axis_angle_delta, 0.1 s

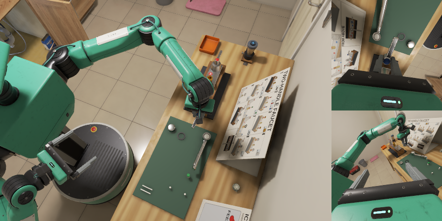R 389 -54 1180, 27 90 -35, 91 -36 -23, 110. L 683 292 975, 1 0 -100, -99 -14 -1, 23. Base. Camera 798 -145 1937, -24 38 -90, 91 40 -7

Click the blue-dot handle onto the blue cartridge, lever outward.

right position: 0.0 0.0 0.0; rotation: -0.52 -0.72 -0.46 0.1
left position: -1.1 5.1 1.0; rotation: 0.74 0.63 0.23 0.2; gripper: 0.0
base: 0.0 0.0 0.0
